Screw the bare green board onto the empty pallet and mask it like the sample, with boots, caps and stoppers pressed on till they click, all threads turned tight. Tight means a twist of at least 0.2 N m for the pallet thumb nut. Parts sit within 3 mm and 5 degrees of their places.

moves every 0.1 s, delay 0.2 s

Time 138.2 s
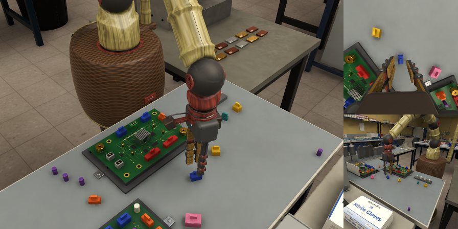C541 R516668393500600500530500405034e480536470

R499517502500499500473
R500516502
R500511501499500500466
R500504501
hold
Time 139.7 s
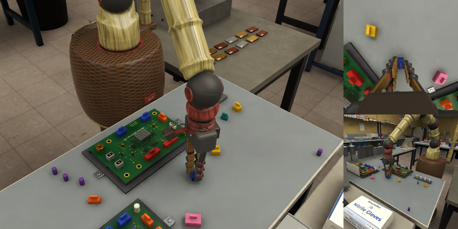C541 R516676393500600500531500405017e481540467

R478460523500494500500
R468469534501491500500
R459482542501488500500
R454492547501487501500
R451499550501486501500
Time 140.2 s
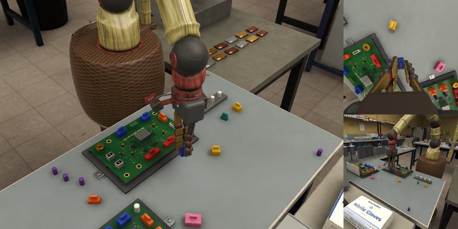C541 R506659404501600499540499408017e474527479

R451499549501485501500
R451500549501485501500
R452502548501486501500
R458508543500488501500
R466514536500490501500
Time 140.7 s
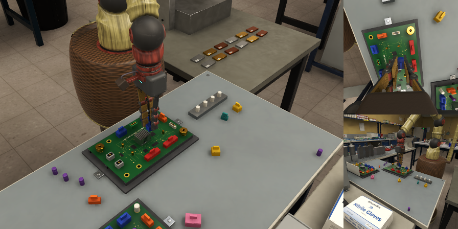C541 R481659428501600499562499421017e461516496

R478516523501494501500
R488514513501497501500
R495508504
hold
hold
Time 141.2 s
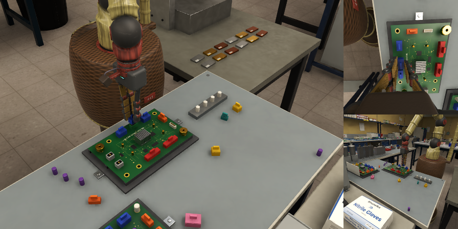C541 R469666440500600500571500429017e455514503

hold
hold
R500499501
R500501501
R500502502
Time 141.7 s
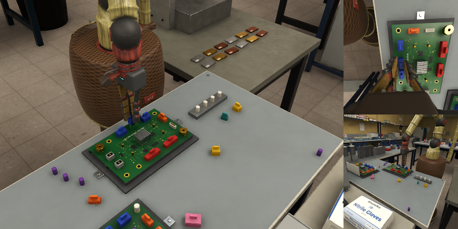C541 R468666440500600500571500429017e455514503

R500503502
R500504501
R499504501
R499504501
R500504501
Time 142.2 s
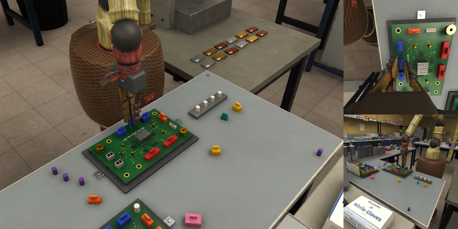C541 R469668440500600500571500429017e455515501

R500504502
R500504501
R500504501
R500504501
R500504502
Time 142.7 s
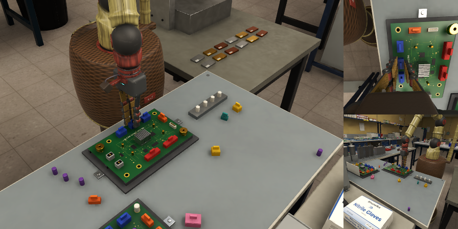C541 R468671440500600500571500429017e456516499

R499506502
R499508502
R499510502
R500511502
R500512502
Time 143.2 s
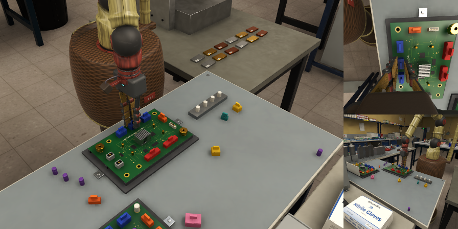C541 R468672440500600500571500429017e456517498

hold
hold
R500505502
R500500502500500500510
R500499502
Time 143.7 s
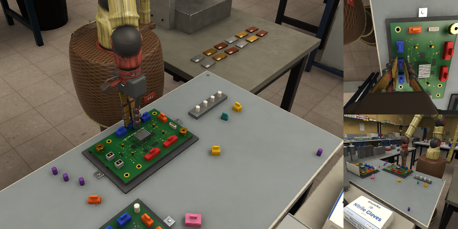C541 R468672440500600500571500429017e456517498

hold
hold
hold
hold
hold
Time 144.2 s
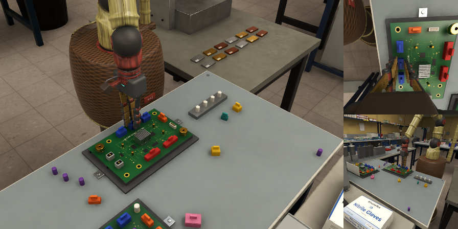C541 R469672440500600500571500429021e456517498

hold
R499497501
R499491500
R499484498500501500503
R496476488500504500500
R492474475500507500500
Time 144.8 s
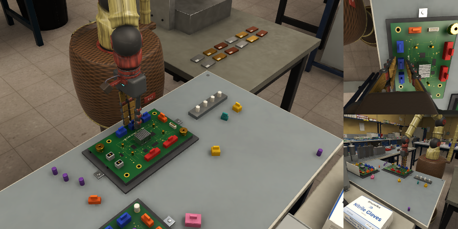C541 R468671440500600500571500429027e456516499

R487478458500513500500
R483486447500517500500
R481493439500520500500
R480497438500521500500
R480499438500522500500
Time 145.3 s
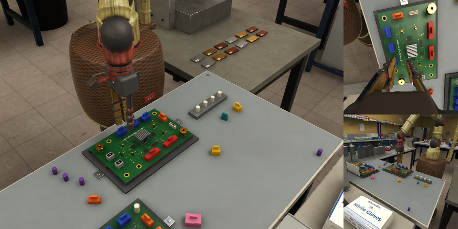C541 R464661425500600500558500418030e453516496

R480499439499522501500
R480500439498521501500
R481502441498520501500
R484508448499518500500
R488514458499514500500
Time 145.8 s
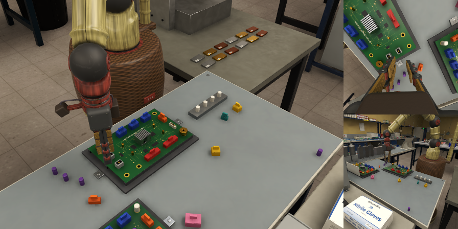C541 R454661393500600501524501403030e450526474

R492516474499508500500
R495513487498504501500
R499506498
hold
R501498502
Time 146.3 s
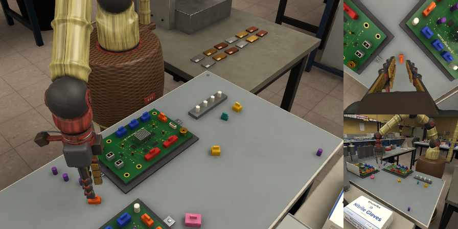C541 R448668373500600501503501400030e447539460

hold
hold
R500504501500499500500
R500509501
R500516502500499500500
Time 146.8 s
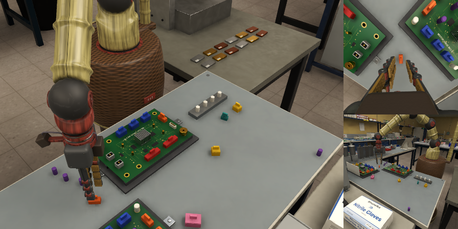C541 R448668373500600500503500400030e448539460

R500518501500499500477
R500516502
R500511502499500500470
R500505502
hold
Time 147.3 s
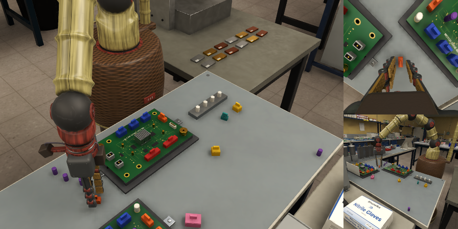C541 R448675373500600501505501400030e448543457

hold
hold
hold
hold
hold
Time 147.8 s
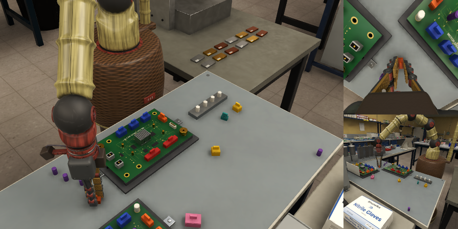C541 R448678373500600500504500400014e448544456

R500497502
R500491502
R501483502
R503470505500501500500
R507462511501503500500
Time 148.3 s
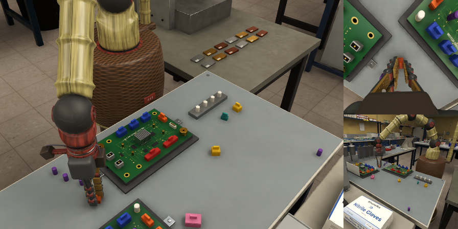C541 R448677374500600500504500400013e448543457

R515460521500506500500
R523467532500510500500
R532480542500514500500
R537490548501517500500
R539498551501518499500
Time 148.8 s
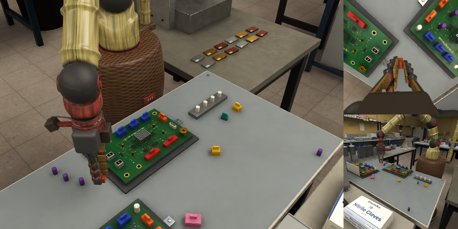C541 R454661381500600499496499400013e450531468

R538498551501518499500
R538499552501518499500
R539498551501519500500
R539498552501519500500
R539498552501518499500
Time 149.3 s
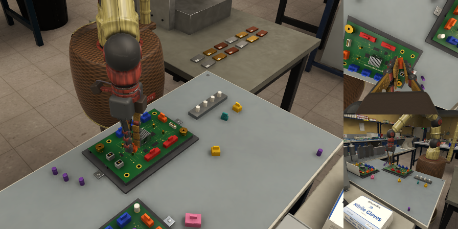C541 R473659405500600499466499406013e458521484

R538501552501518499500
R537504549501518499500
R532511542501515499500
R525516534501512499500
R515517521
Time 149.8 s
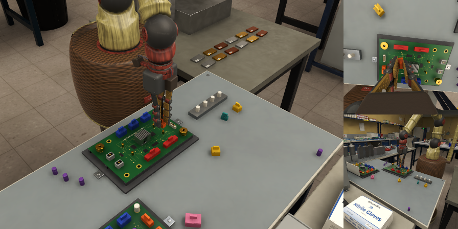C541 R492660431499600499438499422013e464516499

R508514511500503499500
R502508503
R500502501
hold
hold
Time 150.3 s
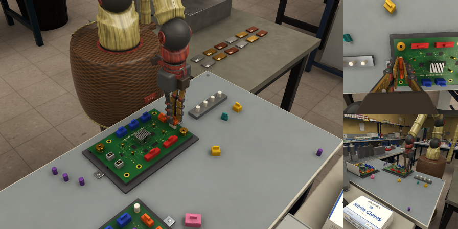C541 R500668441500600500429500429013e469517500

R499500501
R499502501
R499503502
R499504501
R499504501
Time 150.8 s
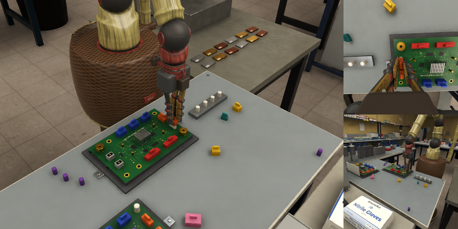C541 R500668441500600500429500429013e469518499

R499504501
R499504501
R499506501
R499508502
R499506502
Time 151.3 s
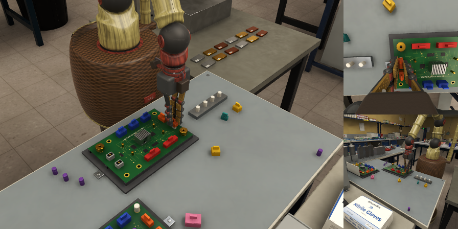C541 R500670441500600499429500429013e469518498

R499504502
R499506502
R499508502
R499511502
R499512502
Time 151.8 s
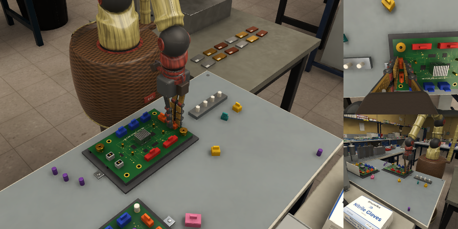C541 R500672441501600499429500429013e470520497

hold
hold
R499513502
R498514502501500500500
hold
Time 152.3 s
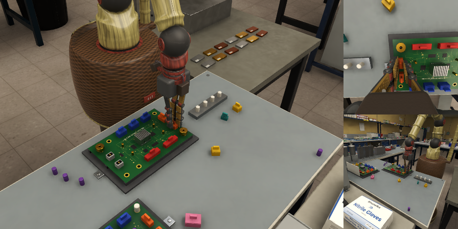C541 R500672441500600499429500429013e471520496

R499514502
hold
hold
R499506502
R499500502500500500510
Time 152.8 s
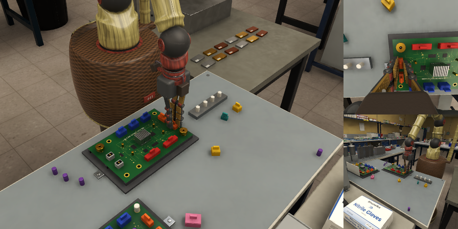C541 R500673441500600500429500429013e471520496

R499499502
hold
hold
hold
hold
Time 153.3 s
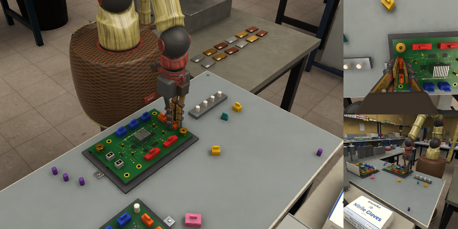C541 R500673441500600500429500429016e470520497

R499497501
R499491501
R501484499500499500515
R509476494500494500500
R519473487500487500500
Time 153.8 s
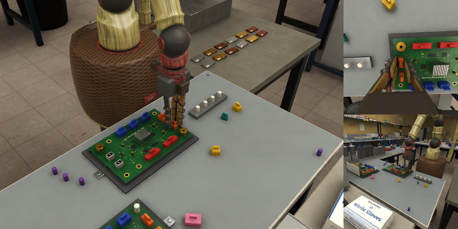C541 R500671441500600500429500429023e470519497

R532476476500478500500
R542484469501470500500
R549494464500464500500
R549501464500463500500
R542509470500467499500
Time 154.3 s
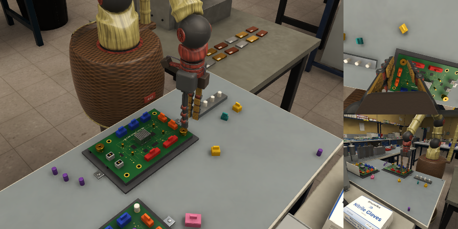C541 R514661431500600500458500409038e473519496

R533514476500475499500
R520516486499485499500
R510513493499493499500
R502506499
R500501500
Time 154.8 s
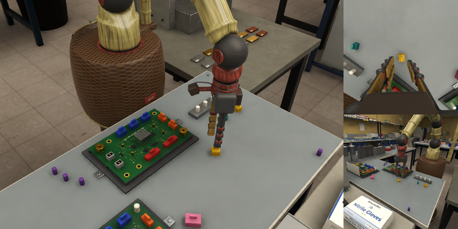C541 R532667418499600501501501400038e486529484

hold
hold
R499504500
R499510500
R498516501499499500500
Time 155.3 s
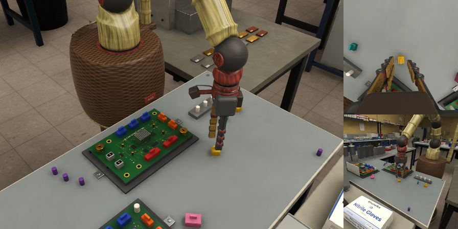C541 R533668418500600500502500400038e487530483

R499518501499499500469
R499516502
R499510501500500499462
R499504500
hold
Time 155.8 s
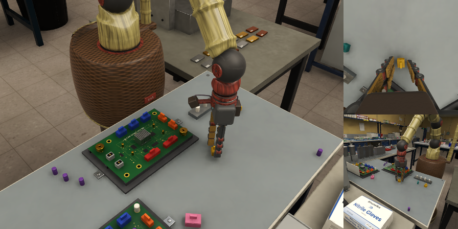C541 R532676418500600500503500400037e489534480

R499499501
hold
hold
hold
hold
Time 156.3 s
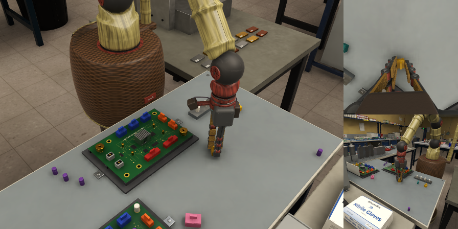C541 R532677418500600500503500400022e489535480

R499498501
R500492501
R499483500
R495470499500499500500
R488461498500497500500
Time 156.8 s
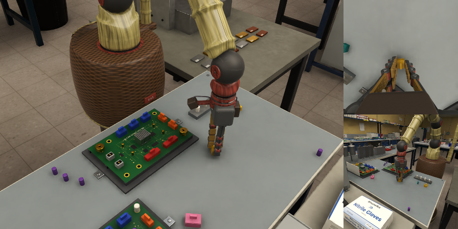C541 R532676418500600500503500400021e489534480

R475461495500493500500
R462469491500489501500
R449481487501485501500
R442491485501482501500
R438497485500481500500
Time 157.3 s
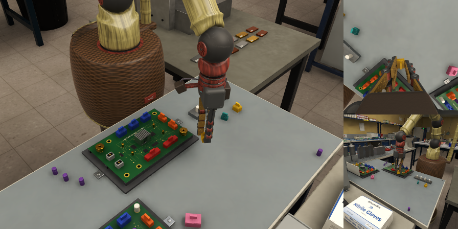C541 R521660415500600499514499401021e480525486

R437499485499480500500
R437499486499480501500
R438499486500480501500
R439501486500480501500
R440504486499481501500
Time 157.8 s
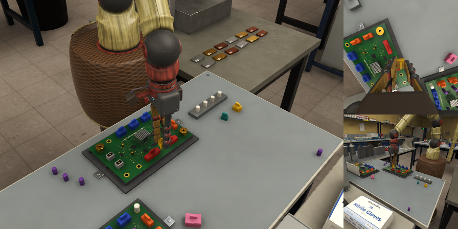C541 R490659407501600500547499412021e466522484

R447509488499484501500
R458513491499487501500
R474516495500492501500
R487514498
R496507500499499501500
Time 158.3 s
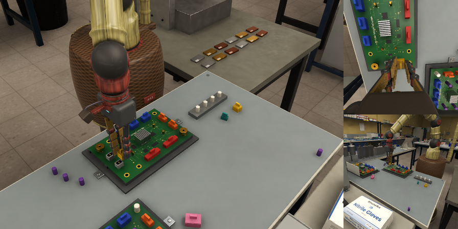C541 R464663400501600500570499428021e455524479

hold
R500498502
hold
hold
R499500501
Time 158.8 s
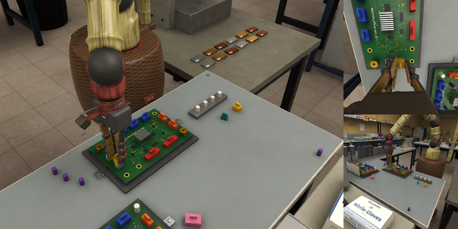C541 R462666400500600500571500429021e454526477

R499501502
R499502503
R500503502
R500504501
R500504501
